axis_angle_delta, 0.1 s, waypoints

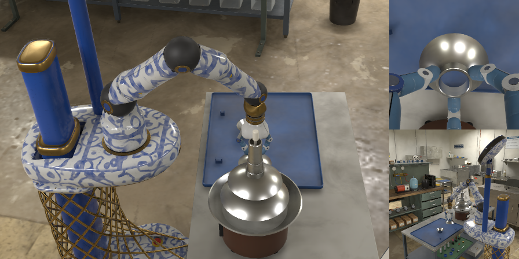R 480 29 869, 0 0 -100, 90 -44 0, 40, tips 0 -28 146, 24 15 146, -24 13 146. Base. Camera 480 -1330 2123, -11 76 -64, 99 9 -6

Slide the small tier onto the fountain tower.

position: 0.5 -6.0 13.0; rotation: -0.02 0.01 -1.00 12.6; gripper: 2.6; thumb: 0.0 1.2 -0.4; index: -1.4 -1.0 -0.7; middle: 1.4 -0.8 -0.6
base: 0.0 0.0 0.0
